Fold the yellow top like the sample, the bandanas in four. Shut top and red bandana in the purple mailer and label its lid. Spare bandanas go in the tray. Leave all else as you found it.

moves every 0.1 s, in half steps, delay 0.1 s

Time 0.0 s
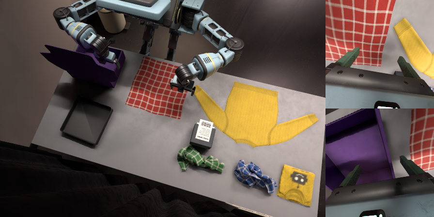C573 R409808413500600500593500464110e353765464 L518809369500600500594500465110e582766409

hold
E510494
E535481
E569462
E600444
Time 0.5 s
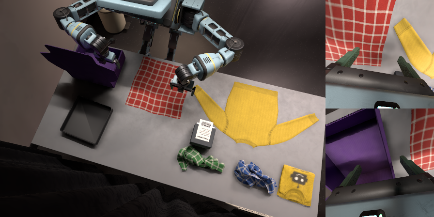C573 R409808413500600500593500464110e353765464 L518809369500600500594500465110e582766409

E619434
E620433
E602443
E569462
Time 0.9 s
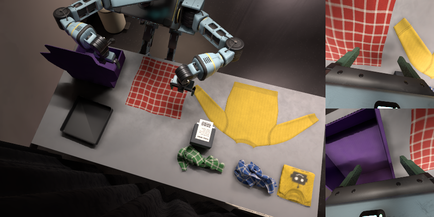C573 R409808413500600500593500464110e353765464 L518809369500600500594500465110e582766409

hold
hold
hold
hold
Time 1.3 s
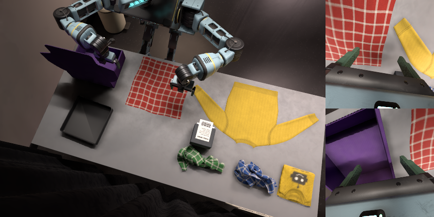C573 R409808413500600500593500464110e353765464 L518809369500600500594500465110e582766409

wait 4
B500502500
B499504500
B499507500
B499509501
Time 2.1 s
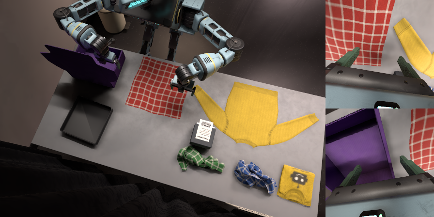C573 R409808413500600500593500464110e353765464 L519809369500600500594500465110e583766409

B499510501
B499512501
B498514500
B498516500
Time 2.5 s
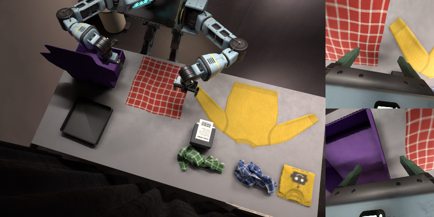C573 R414808412500600500594500465110e358765462 L523809368500600500594500465110e588766408

B498518501
B498519501
B498521501
B497523501
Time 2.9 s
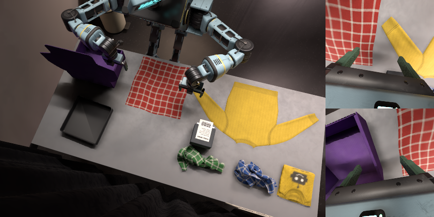C573 R422808410500600500594500465110e365765460 L531809366500600500594500465110e595766407

B497525501
B497526501
B497527502
B496529502
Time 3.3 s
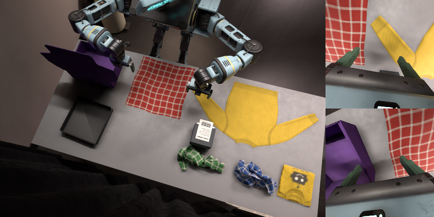C573 R432808407500600500594500465110e376765458 L542809364500600500594500465110e606766404

B496531501
B496532501
B496533502
B496534502
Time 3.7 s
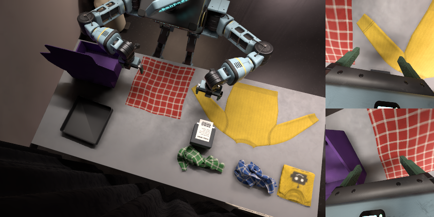C573 R446808404500600500594500465110e389765454 L555809361500600500594500466110e619766402

B496535502
B496536502
B496537502
B496538501
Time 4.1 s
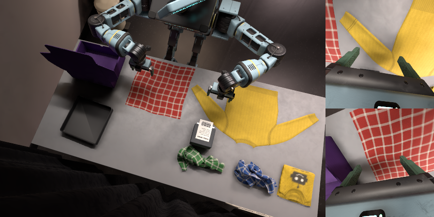C573 R461808400500600500594500466110e404765450 L571809358500600500594500466110e635766399

B495539501
B495539502
B495540502
B495540502
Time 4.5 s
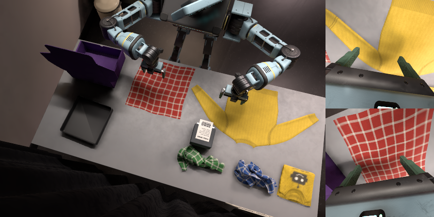C573 R478808396500600500594500466110e421765446 L588809355500600500594500467110e652766396

B495541502
B496541502
B496541502
B495541502
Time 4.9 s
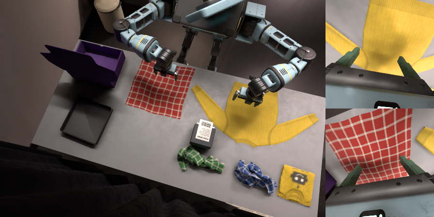C573 R496808392500600500594500467110e438765441 L607809351500600500595500467110e670766393

B495541502
B495541502
B495540502
B495540502
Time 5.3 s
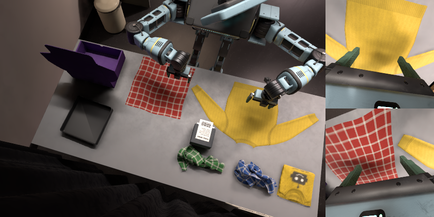C573 R514808388500600500595500468110e456765436 L625809348500600500595500468110e688766390

B495540502
B495539502
B496539502
B496538502
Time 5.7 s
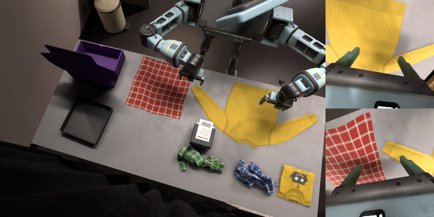C573 R532808384500600500595500468110e474765432 L643809344500600500595500469110e705766387

B496537502
B495536501
B496535501
B496534502
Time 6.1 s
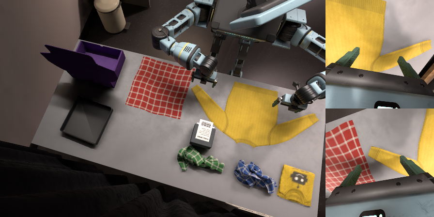C573 R549808380500600500595500469110e490765428 L660809341500600500595500469110e722766384

B496533502
B496532501
B496530501
B497529502
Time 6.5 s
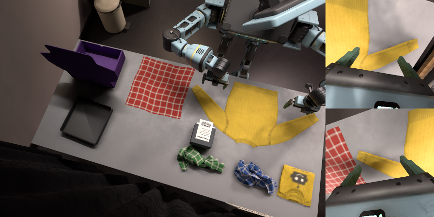C573 R563808377500600500595500469110e504765425 L675809339500600500595500469110e737766382

B497527502
B497526501
B497525501
B497523501
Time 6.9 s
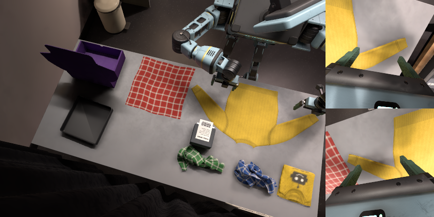C573 R576808374500600500595500469110e517765422 L687809337500600500595500470110e749766380

B498521501
B498519501
B498517501
B498516501
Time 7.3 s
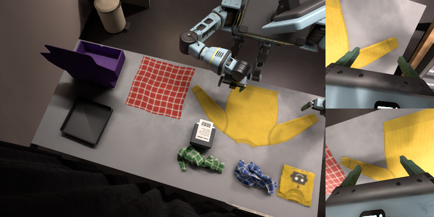C573 R585808372500600500595500470110e526765420 L697809335500600500595500470110e759766379

B498514500
B498512500
B499510501
B499508501
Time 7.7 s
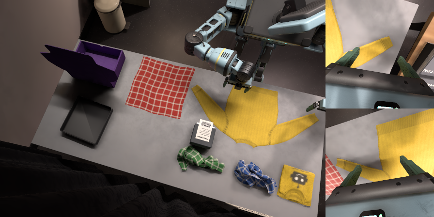C573 R592808371500600500595500470110e532765419 L703809334500600500595500470110e765766378

B500506500
B500504500
hold
hold
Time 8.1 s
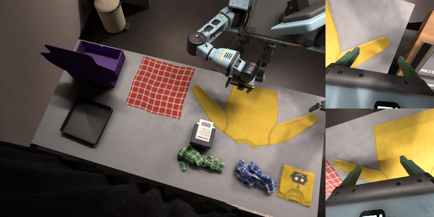C573 R594808371500600500595500470110e535765418 L706809334500600500596500470110e768766378

hold
E497500
E479504
E449511
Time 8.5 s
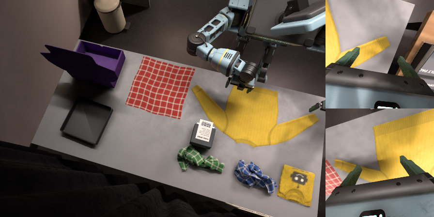C573 R594808371500600500595500470110e535765418 L706809334500600500596500471110e768766378

E415519
E388525
E376528
E381527
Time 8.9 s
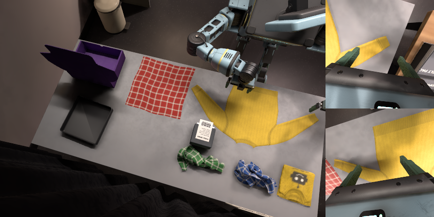C573 R594808371500600500595500470110e535765418 L706809334500600500596500471110e768766378

E403521
E438513
hold
hold
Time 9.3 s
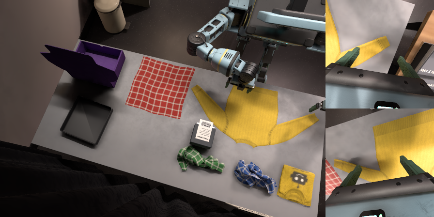C573 R594808371500600500595500470110e535765418 L706809334500600500596500471110e768766378

hold
hold
hold
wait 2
B508500500
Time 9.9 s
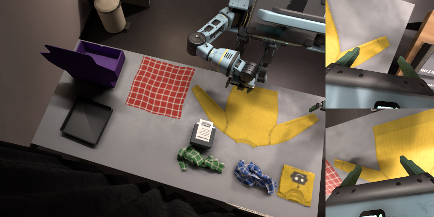C573 R594808371500600500595500470110e535765418 L706809334500600500596500471110e768766378

B521500500
B530500500
B528500500
B516500500
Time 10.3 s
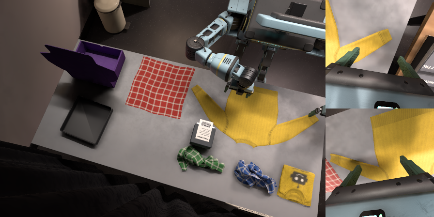C573 R592808362500600500595500470110e533765411 L703809325500600500596500471110e766766371

hold
hold
hold
hold
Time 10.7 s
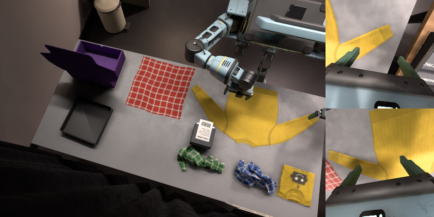C573 R591807360500600500595500470110e532765407 L703809323500600499596500471110e764766367

hold
hold
hold
hold
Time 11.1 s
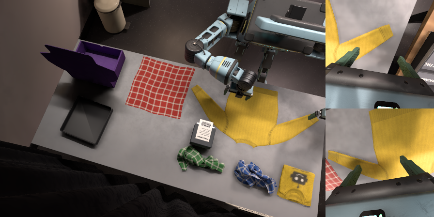C573 R591808360500600500595500470110e532765407 L703809323500600500596500471110e765766367

R515500502500500500496 L489500497500500500497
R535500506500500500488 L476500497500500500490
R557502508 L463502495
R572506509500498500488 L453506491500500500490
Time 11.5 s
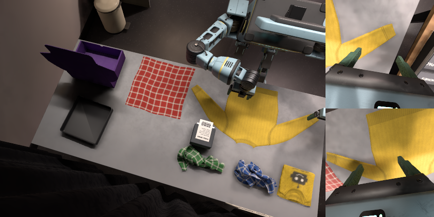C573 R596808361500600500595500470098e534765406 L699809322500600500596500470100e763765366

R587510511 L442508486
R596514513500500500489 L434512482500498500490
R598518512e568496456 L433516481
R595520511499498498489e571498459 L435520480500498500491
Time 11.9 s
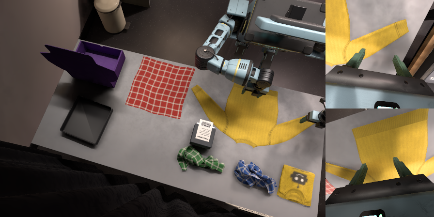C573 R615810363499600500596501471075e545764397 L687811319500600500596500471080e753764359

R593524509e569504464 L437522479
R588528509501500498488e569510466 L437526477501500502490
R584528508500500500500e570508470 L438526475
R581532507500498500489e572508476 L439528473500500500490
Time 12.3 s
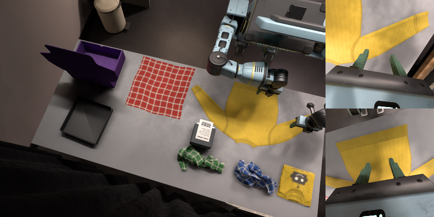C573 R635815365500600500596500471052e560765389 L673816314500600500596500472061e741765353

R580538507 L444536473e440510481
R575540504499500498493 L446538473498500501493
R564546504 L454544472
R551550503499500498497 L461552474500500500496
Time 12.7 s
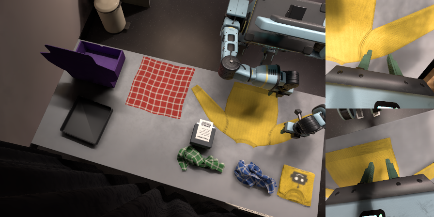C573 R652824366500600500596500472033e575768384 L661824308500600500596500472044e728767348

R535542500 L471542480
R523530501 L479530487
R513516500 L490516495
hold
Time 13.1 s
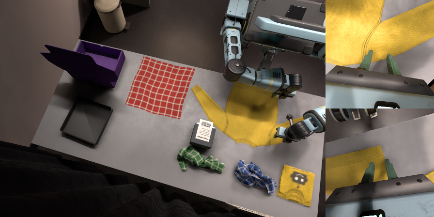C573 R659832366500600500596500472030e583773383 L655832304501600500596499472040e719772346

hold
hold
R498502501 L500502500
R498508501 L500508500
R496512501 L500514500
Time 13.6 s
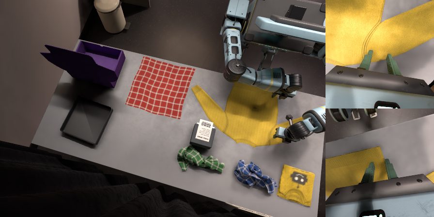C573 R659832366500600500596500472030e584773383 L655832304500600500596500472040e719773346

R496512501 L500514500
R498512501 L500512500
R498510501 L500508500
R500506500 L500506500
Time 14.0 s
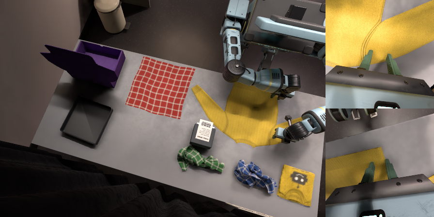C573 R658835366500600500596500472030e583775382 L655835304500600500596500472040e719774346

R500506500 L500506500
R500506500 L500508500
R500508500 L500508500
hold
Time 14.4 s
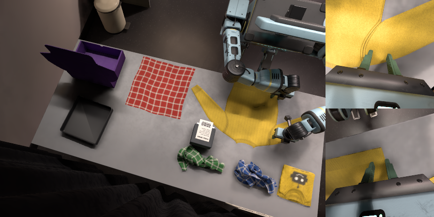C573 R658836366500600500596500472030e583775382 L655836304500600500596500472040e719775346

R500506500
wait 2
R498506501500500500493 L500508500501500502492
R496506501 L496508501
R496506501500500500495 L494508502500500500490
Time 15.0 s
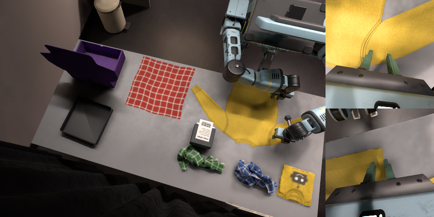C573 R658836367500600500596500472023e583775382 L655836304500600500596500472033e719775346

R494506502 L492508502500500500494
R494506502502500499496 L490508503502500499490
R492506500 L490508503
R492506500500500500495 L492508502500500500493
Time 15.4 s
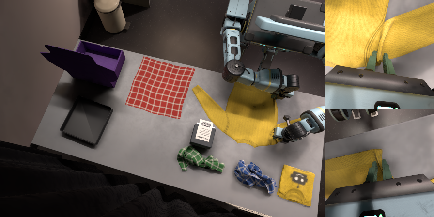C573 R657836367500600500596500472015e582775382 L654836305500600500596500472019e718775346

R492506502 L492508502
R494506502500500500497 L492508502500500500496
R494506502 L490508503
R494506502 L492508502502500499495
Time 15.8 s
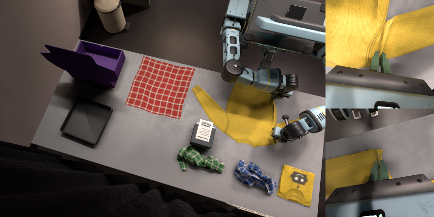C573 R656836367500600499596500472004e581775383 L652836305500600499596500472007e717775346

hold
hold
hold
L498506501
hold
hold
L500508500
R498508499
hold
R498506499
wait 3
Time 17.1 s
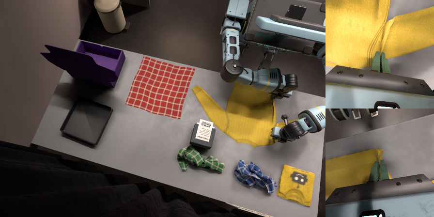C573 R656836367500600500596500472004e580775383 L651836305500600500596500472003e716775346

hold
hold
hold
hold
hold
hold
R498508501
hold
R498506499
hold
hold
hold
hold
hold
R498508501 L500506500
hold
L500508500
R498506499
hold
hold
hold
hold
hold
hold
R498508501
hold
hold
R498506499
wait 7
R498508501
hold
hold
R498506499
hold
hold
hold
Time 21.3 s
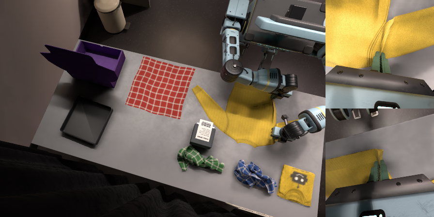C573 R656836367500600500596500472004e580775383 L651836305500600500596500472003e716775346

R498504501501500498500 L498500501
R498502501 L496492501
R496498501499500496500 L492480502499500498500
R496492501498500494500 L489468504499498496500
R494488502497500490500 L483462505498498494500
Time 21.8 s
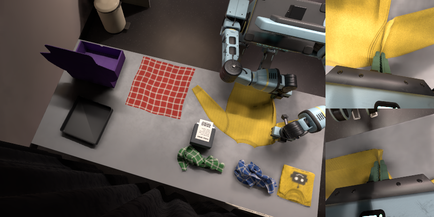C573 R655836367502600500596498472004e579775383 L651834306501600500596499472003e715774346

R494488502496500489500 L479462506498500494500
R492488502498500486500 L471466509498500492500
R490488503497500484500 L467468510497500490500
R489488504495500485500 L460474512497500490500
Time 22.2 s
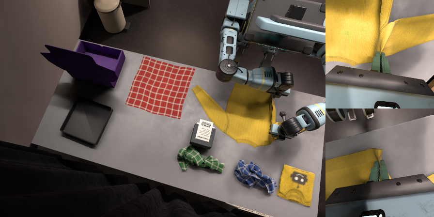C573 R654833368510599497595490472004e573775384 L646826307505600499596495473003e709770346

R487488506495500483500 L455478512498500492500
R487492506495500483500 L454484512498500492500e442484509
R487496504497500482500 L454492512497500490500
R489500504496500480500 L456504513496500489500
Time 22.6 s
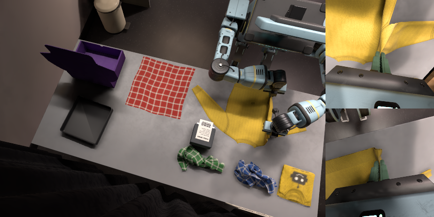C573 R651831369522597494593477473004e563777386 L637821309512599497595488473003e698767347

R489502504494500479500 L456514513496500489500
R487504504494500479500 L456520513496500489500
R487506504494500479500 L460524512496500489500
R489506504494500479500 L464528511496502489500
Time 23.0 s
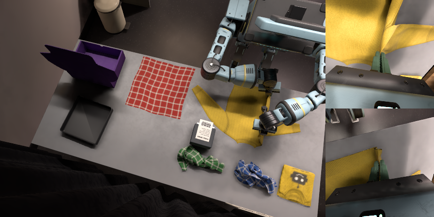C573 R649831369537592490589462474004e553783391 L627823312520598495594479473003e684768351

R492506502495500478500 L469530509494502487500
R493506504497500482500 L475530508494500487500
R495506504496500487500 L481528506497500490500
R496504501496500489500 L487522504498500494500
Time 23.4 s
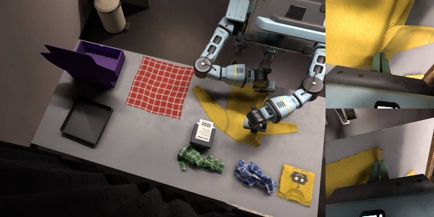C573 R646832370550586486582448476004e544789396 L620829314529595491592470474003e672773355

R498504501498500492500 L490516503498500494500
R498502501499500496500 L494508502
hold
L502500499
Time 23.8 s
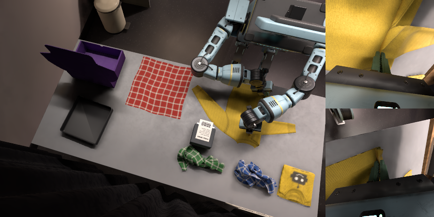C573 R646833370555582484579443477004e541792399 L618833315533594490590466474003e666775358

hold
hold
L492500502
R498500501 L486500502
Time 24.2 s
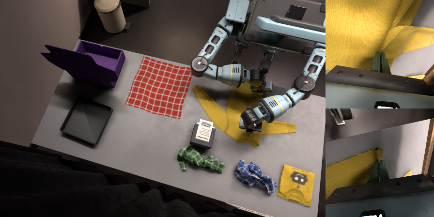C573 R646833370555582484579443477004e541792399 L618833315533594490590466474003e667775358

L489500504
L496500501
Le499512498
R496496501500500500512 L498498501500500500514
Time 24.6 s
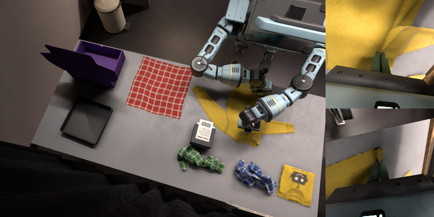C573 R645833371555582484579443477004e541792399 L616833315533594490590466474003e664776360

R489490504 L492494502
R487486504 L490490503500500500500
L492494502
Le497506503
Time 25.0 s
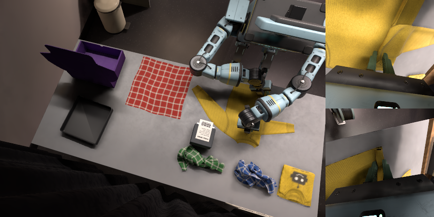C573 R644831371555582484579443477016e539791400 L615832316532594491590466474017e663777361

R500500500501500502506 L500498500500500500505
R490490503502500506500 L496486501501500502500e502504499
R480476504504500511503e497464497 L490470503502500506503e500492500
R471468502504500513500 L493464504502498506500
